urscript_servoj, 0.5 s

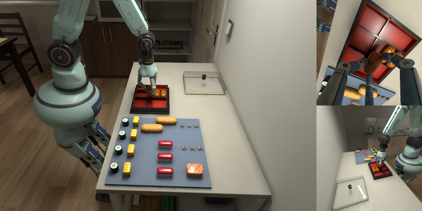R joints -2 15 130 -1 28 3, 348 12 82, 0 0 -100, 100 0 0, 46, tips 0 -13 147, 36 21 147, -34 20 147. Torso joints 291. Base. Camera 424 -834 641, -2 79 -62, 100 3 0
servoj([-0.0342, 0.2617, 2.2766, -0.0118, 0.4860, 0.0488])
rq_move(172)
set_thumb([0.000, -0.013, 0.147])
set_index([0.036, 0.021, 0.147])
set_middle([-0.034, 0.020, 0.147])
set_torso([0.291])
set_base([0.000, 0.000, 0.0000])

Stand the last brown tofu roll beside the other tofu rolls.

servoj([-0.1143, 0.2776, 2.2697, -0.0313, 0.4776, 0.1456])
rq_move(198)
set_thumb([0.000, -0.010, 0.146])
set_index([0.032, 0.019, 0.147])
set_middle([-0.031, 0.018, 0.146])
